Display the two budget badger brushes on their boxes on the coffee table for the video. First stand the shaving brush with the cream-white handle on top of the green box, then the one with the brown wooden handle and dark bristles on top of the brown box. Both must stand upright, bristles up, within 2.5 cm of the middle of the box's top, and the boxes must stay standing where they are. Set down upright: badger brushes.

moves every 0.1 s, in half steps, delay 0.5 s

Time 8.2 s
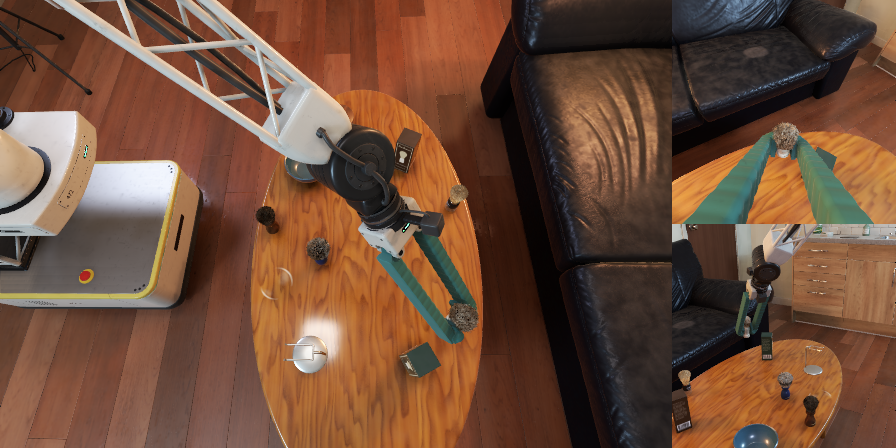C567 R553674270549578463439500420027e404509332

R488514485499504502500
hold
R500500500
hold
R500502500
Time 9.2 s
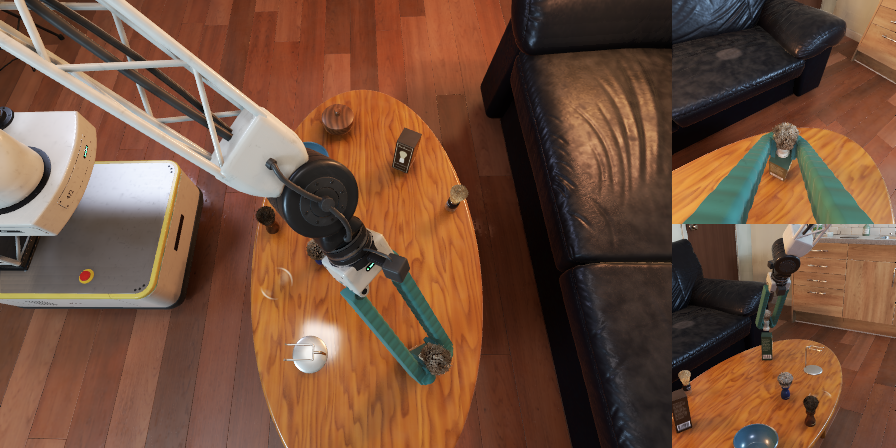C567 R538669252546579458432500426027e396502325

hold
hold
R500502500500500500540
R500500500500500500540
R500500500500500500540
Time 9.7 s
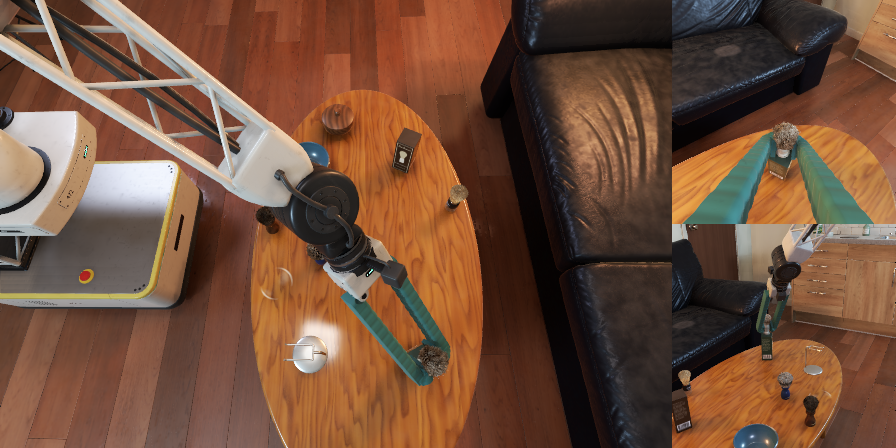C567 R538675252546579458432500427027e398505324

R500500500500500500540
R500500500500500500540
R500500500500500500540
R500500500500500500540
R500500500500500500540
R500500500500500500532
hold
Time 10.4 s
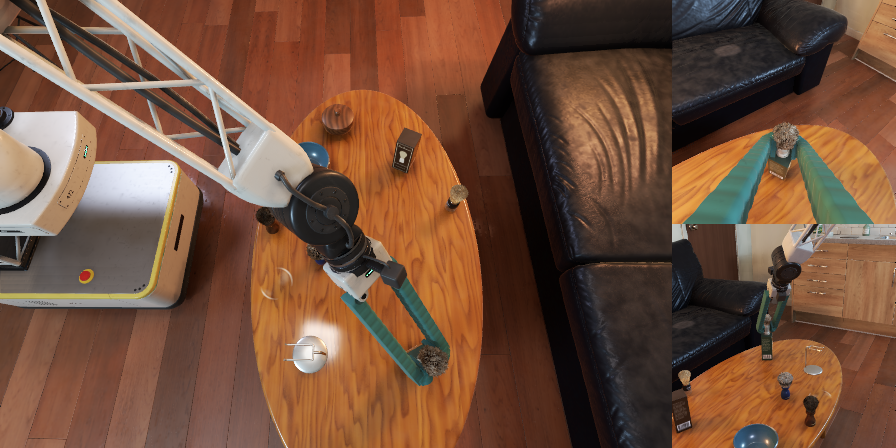C567 R538675252546579458432500426027e398505324

hold
hold
hold
hold
hold
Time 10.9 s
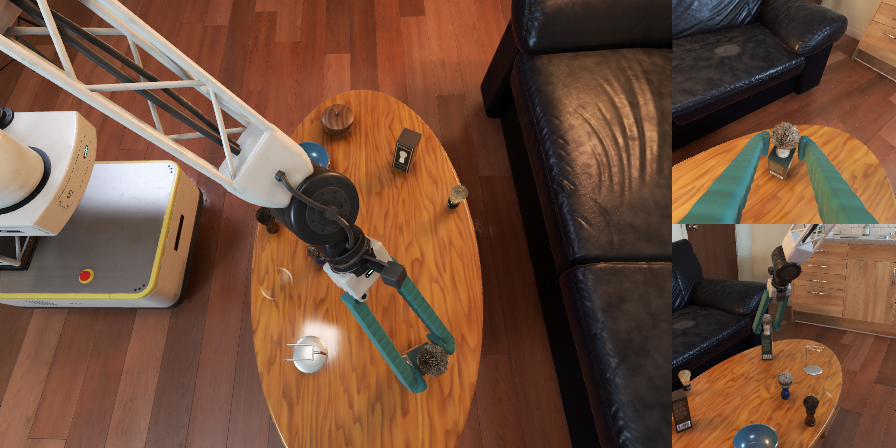C567 R538675252546579458432500427066e399505324

hold
R490482511
R478462520
R466438532
R457430541
R444430552
R433444560501502503500
R425472568
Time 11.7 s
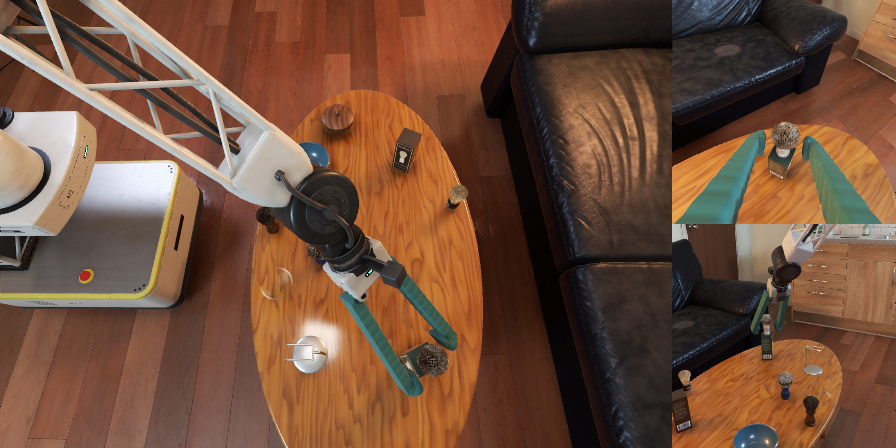C567 R537674252546579458432500427080e398504324

R422498575502502505500
R421516577504504506500
R419520576
R419524576
R419524576504504504500
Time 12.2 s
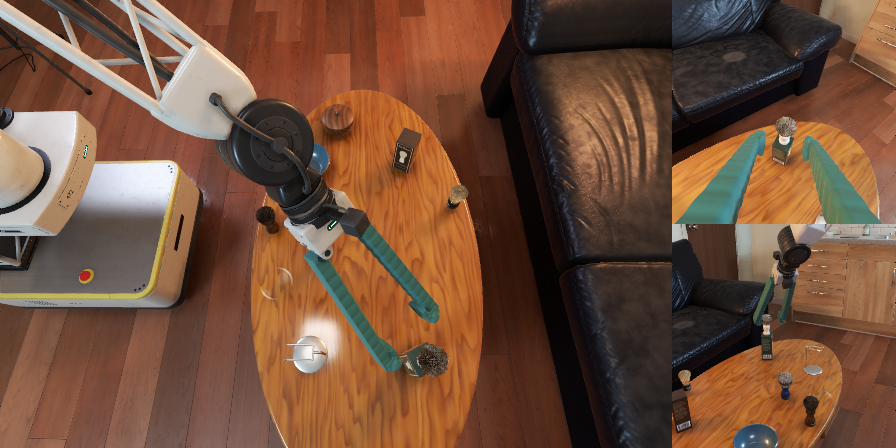C567 R525657264546578458432501426080e383489333

R419526576
R419524576504504506500
R419526576504504506500
R419526576
R420526574504502506500
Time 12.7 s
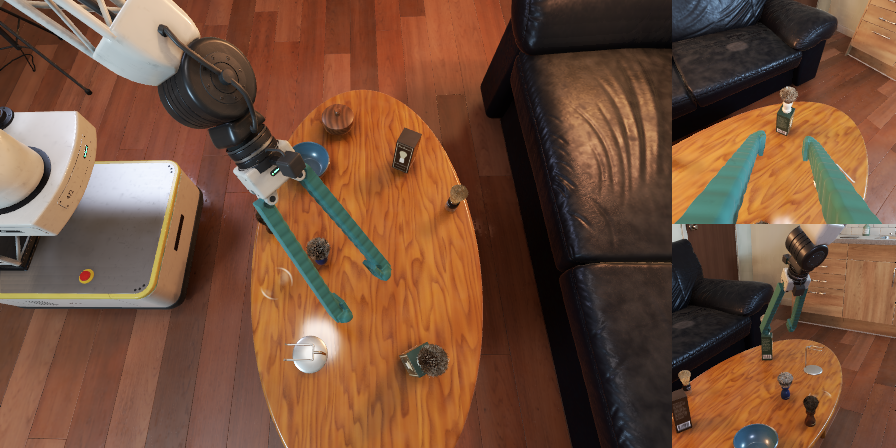C567 R504659284545579458431500428080e372480344

R420526574505502507500
R420528574506504505500
R422526575504504504500
R422530575504504506500
R420532574
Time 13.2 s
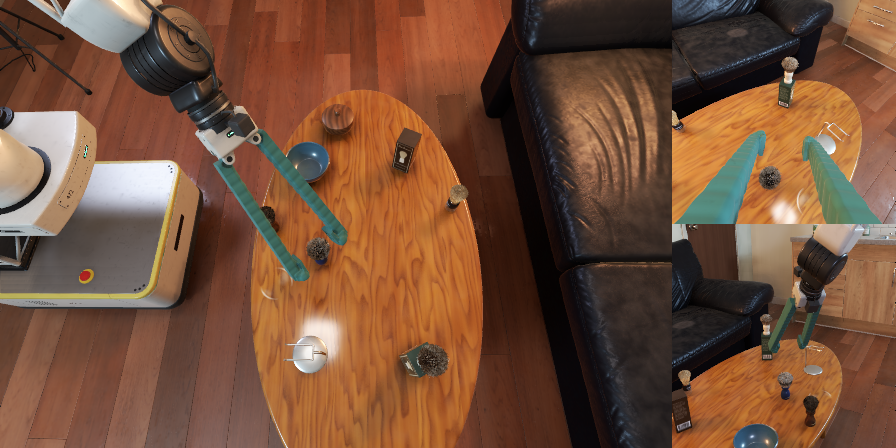C567 R483665304542580458429500429080e365475354

R420532574504502504500
R423532573504502504500
R427536568505504507500
R433540562
R450542546
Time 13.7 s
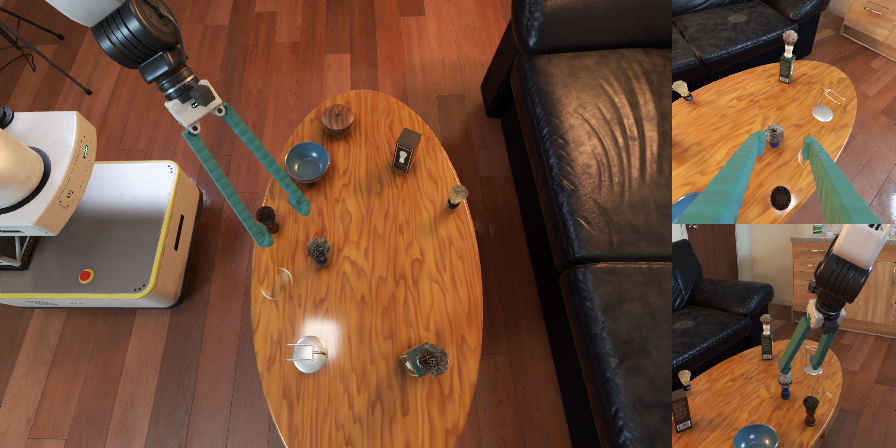C567 R462671323540582458427500431080e359472365

R469538527504502504500
R486526511
hold
R500502500502500501500
hold
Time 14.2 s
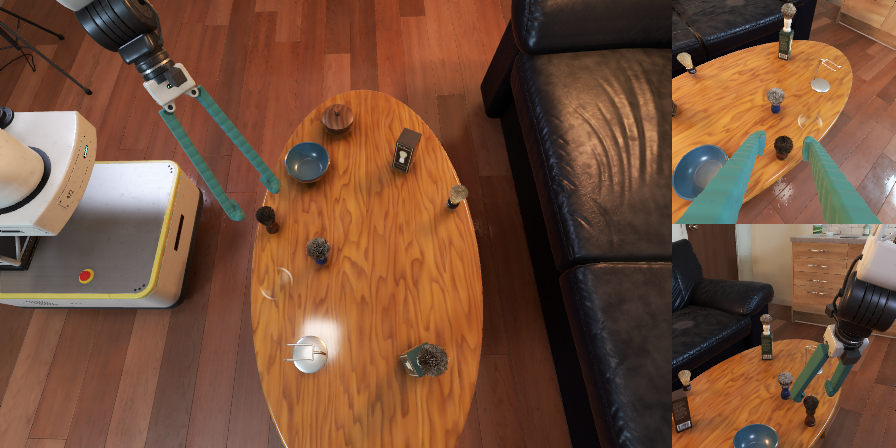C567 R442680342537583459426500433080e358472377

hold
R508514493
R514532485
R522552478
R526556475
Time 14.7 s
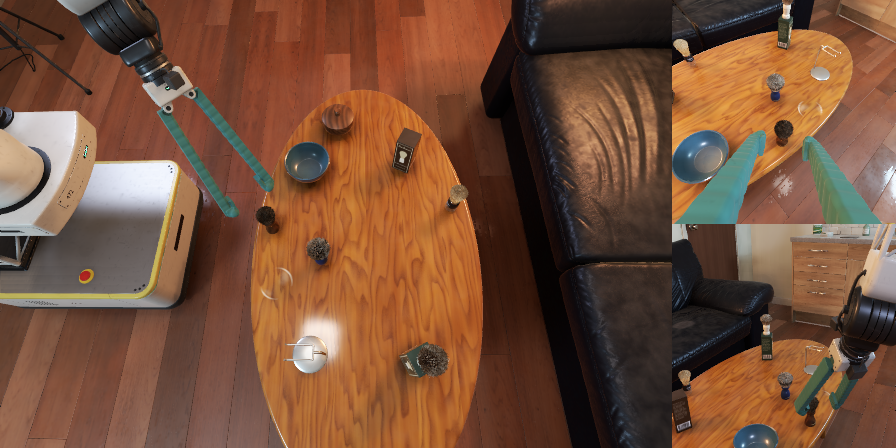C567 R438685345536584460425500433080e361474380

R524556474
R520546479501500498460
R516536481501500498460
R514530485500500500460
R513526488498500499460
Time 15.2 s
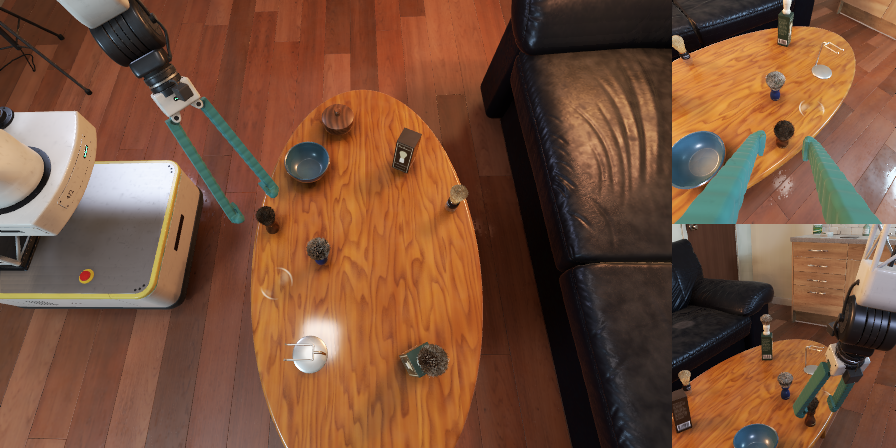C567 R441691343535585460425500433080e369478378

R510524489498500499460
R505514494501498498460
R502504496501500498468
R500500500500500500500
hold
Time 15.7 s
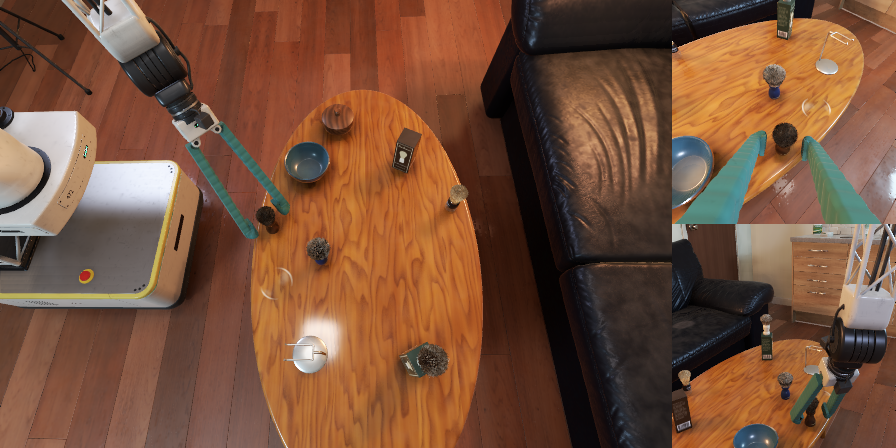C567 R446703337535585460425500434072e383487376

hold
hold
hold
R500500500500500500490
hold
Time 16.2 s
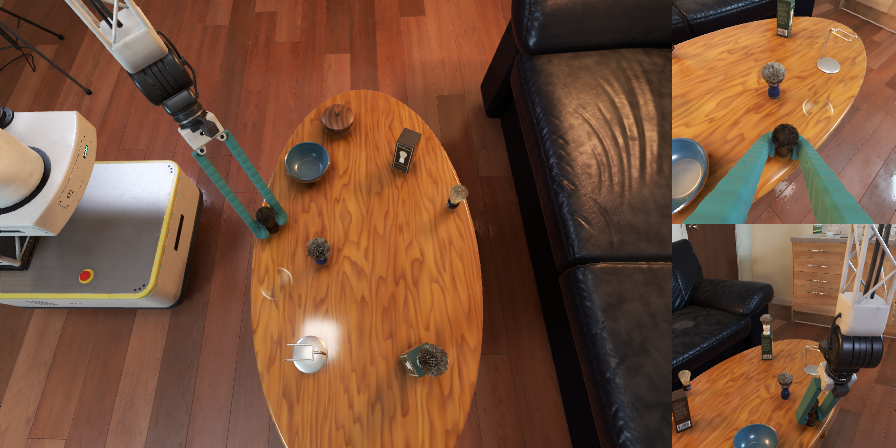C567 R448706336535585460425500434031e387490375

hold
R504480502
R509456505
R517428511
R529414514500498500500
R543410522500494500500
R555416528500492500500
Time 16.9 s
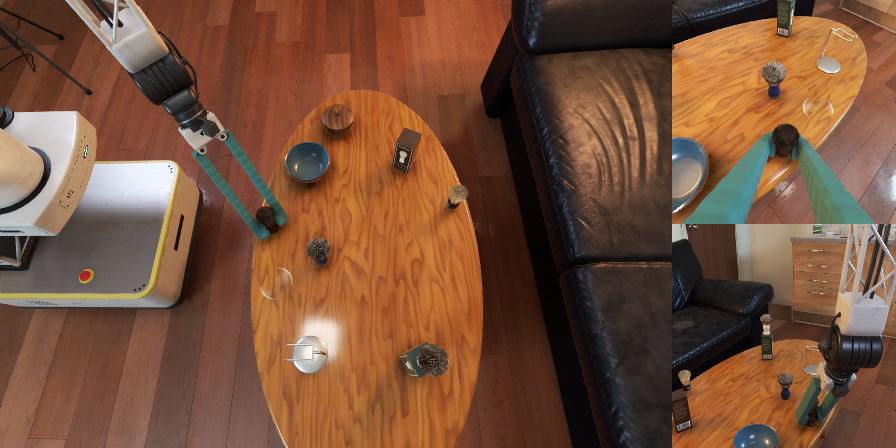C567 R448706336535585460425500434030e387490375

R569428537500490500500
R581442543501486498500
R590460548499482497500
R594470550499480497500
R595478551501480498500
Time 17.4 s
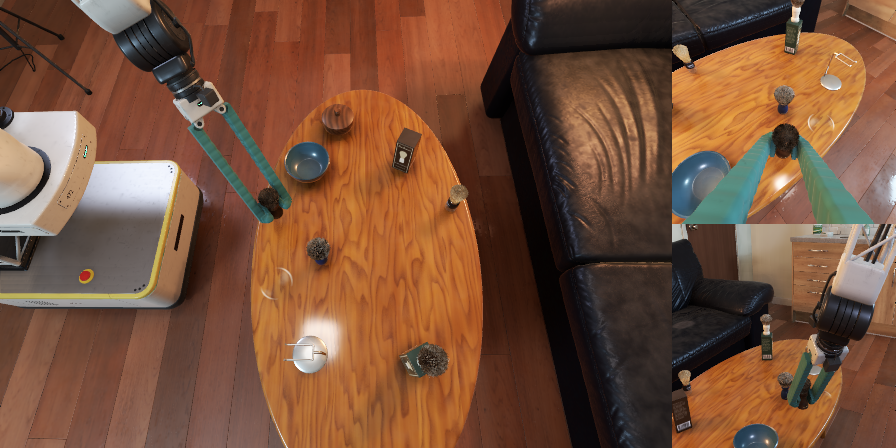C567 R454689339536585461427500432030e371479374

R596478549502480496500
R598480550502480496500
R597482551502480496500
R595482551502480496500
R595482551500478496500
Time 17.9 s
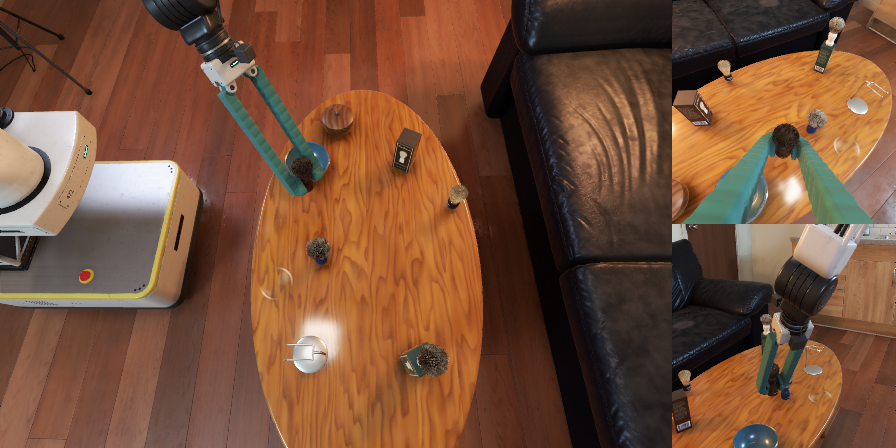C567 R477675352540585465437498423030e366476377

R597484551500478496500
R597486551502480496500
R598486550503480495500
R598490550503480495500
R593492547502480496500
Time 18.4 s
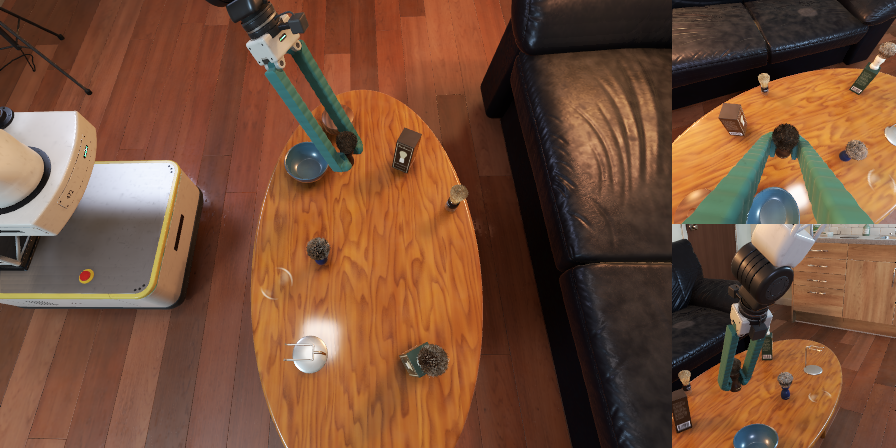C567 R502670366545585473450499413030e373481379

R586500543502482496500
R566506533502486496500
R544514520500490496500
R522508509
hold
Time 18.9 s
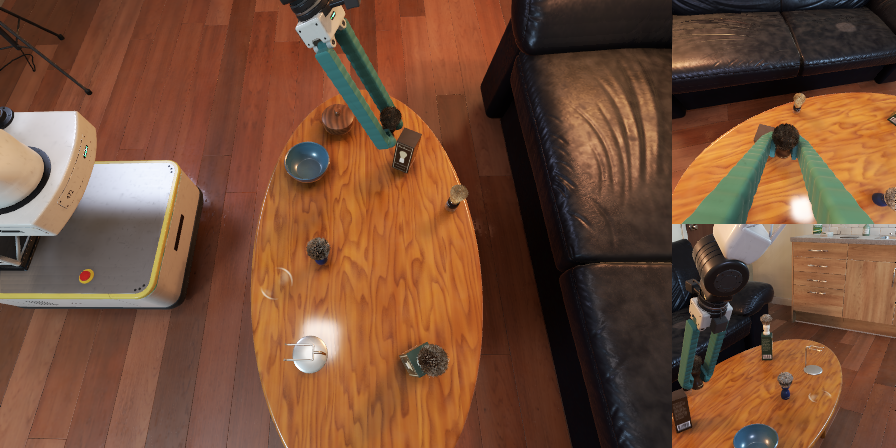C567 R527668380549585482466499406030e383488382

hold
hold
R501516498502500501500
R502528496
R501530498
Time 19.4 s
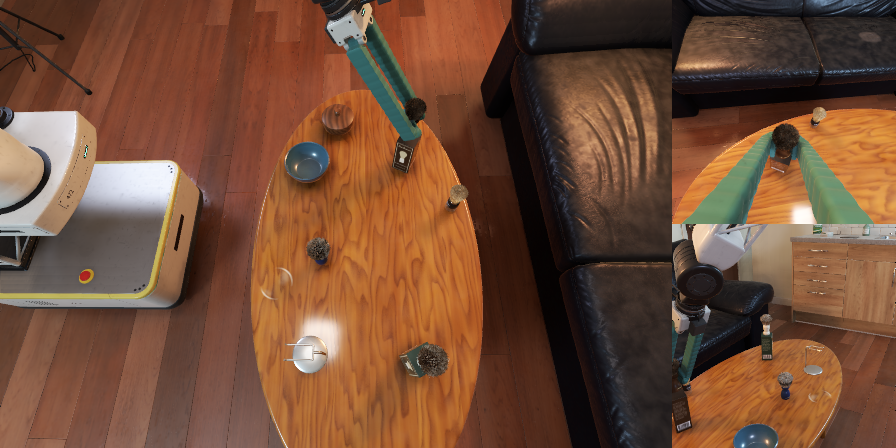C567 R540670387552585486475499403030e391495383

R500518500501498498500
R500510500
hold
hold
hold
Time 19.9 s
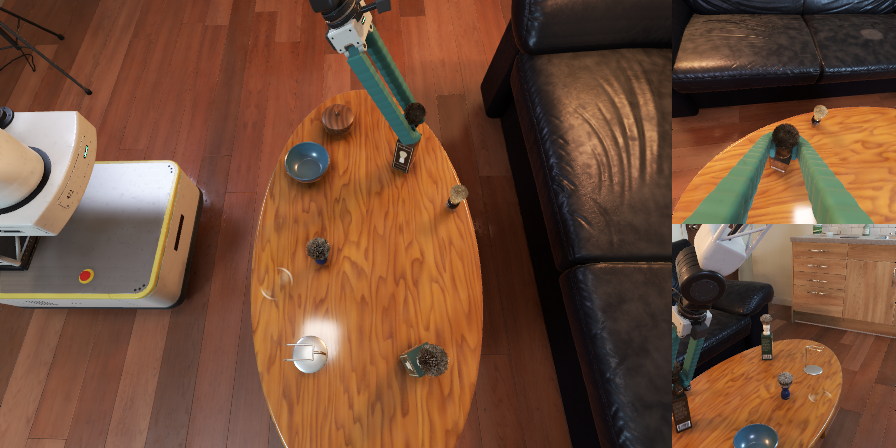C567 R540674386551585487475500403030e393496383

R500502500500500500540
R500502500500500500540
R500502500500500500540
R500502500500500500540
R500502500500500500540
R500500500500500500540
R500498500500500500539
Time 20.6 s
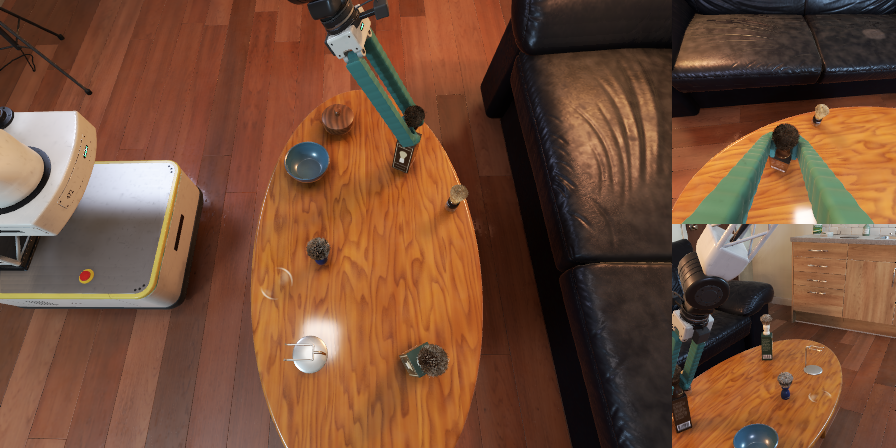C567 R540675386552584487476501403030e394497383

hold
hold
hold
hold
hold
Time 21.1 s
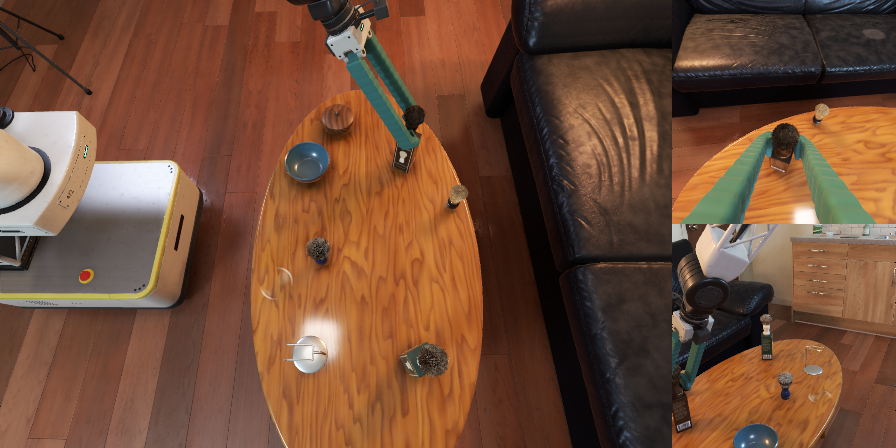C567 R540676386552584487476500403045e394497383

R495492502
R485476503
R472456506
R462438508
R456426511
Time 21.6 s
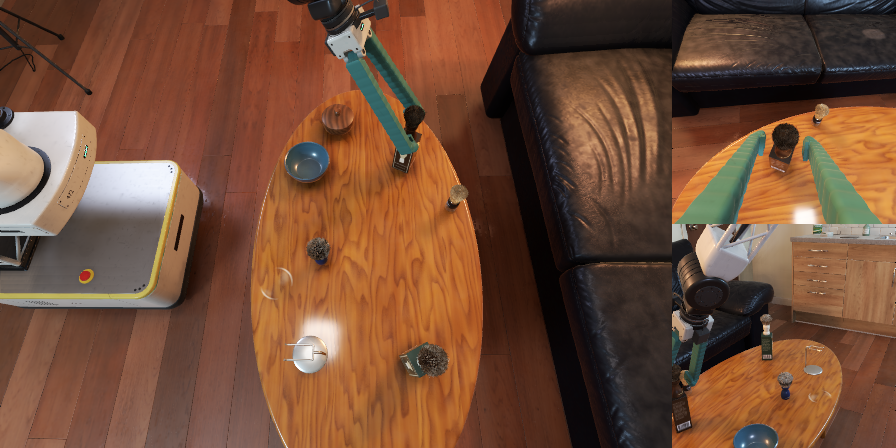C567 R540675386552584487476500403080e394497383

R452420511
R450422510
R453426510
R459438511
R470454507
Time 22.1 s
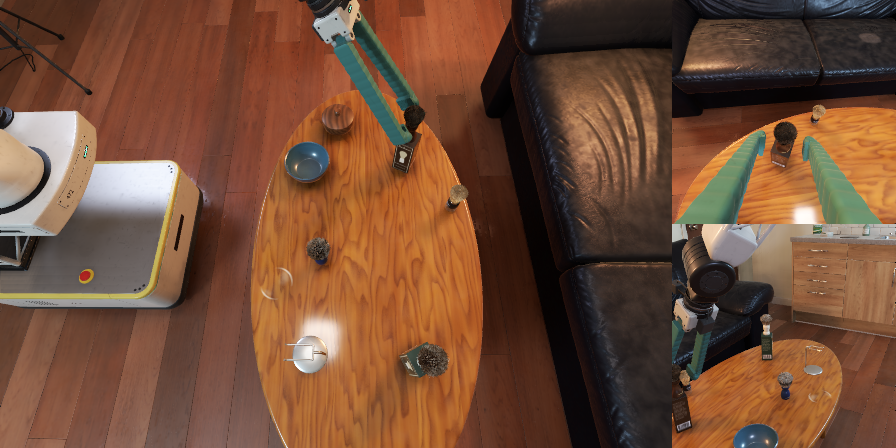C567 R535667388553584487476501403080e387491383

R484470505
R493488501
hold
R500500500
hold
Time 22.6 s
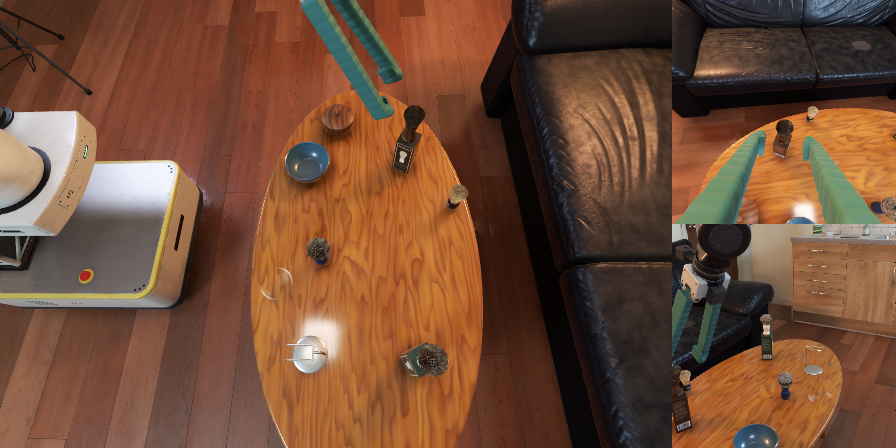C567 R522646391553584487476501403080e369478382

hold
hold
hold
hold
hold
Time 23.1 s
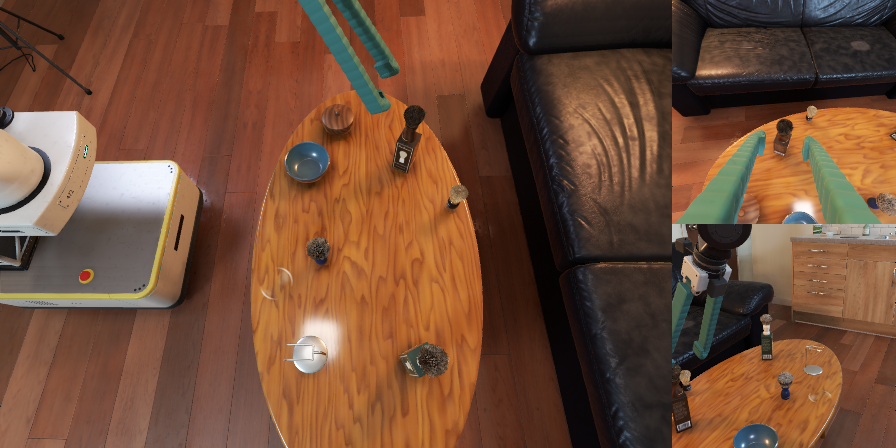C567 R521644391552584487476500403080e366476382

hold
hold
hold
hold
hold
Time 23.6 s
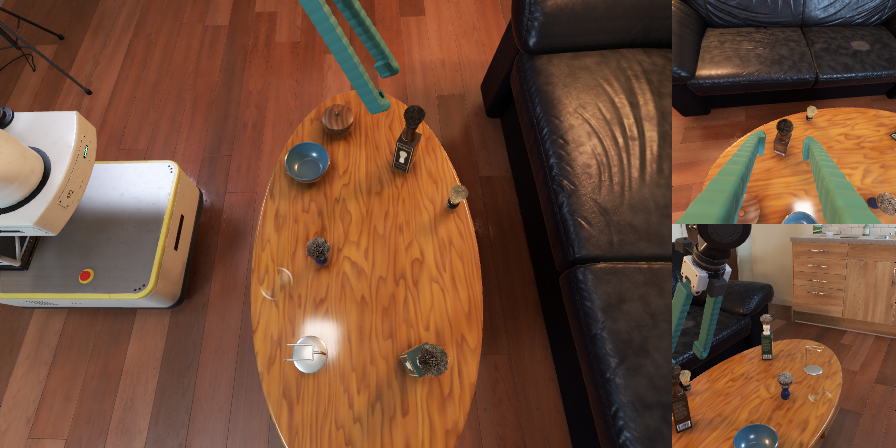C567 R521644391552584487476500403080e366476382

hold
hold
hold
hold
hold
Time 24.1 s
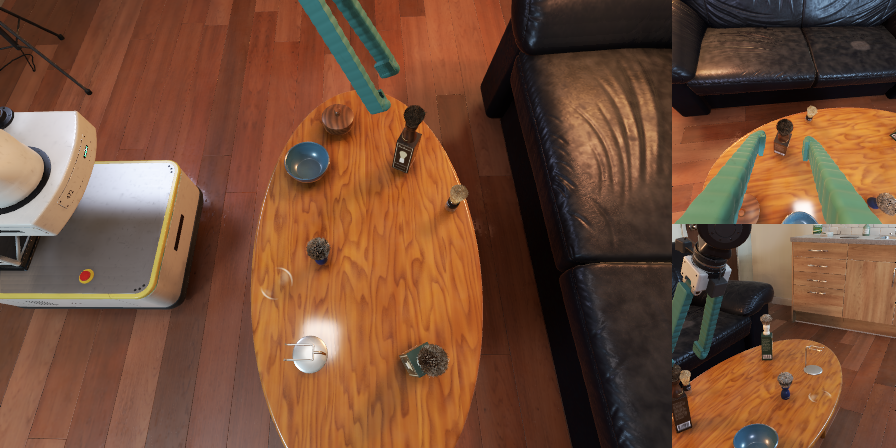C567 R521644391552584487476500403080e366476382

done
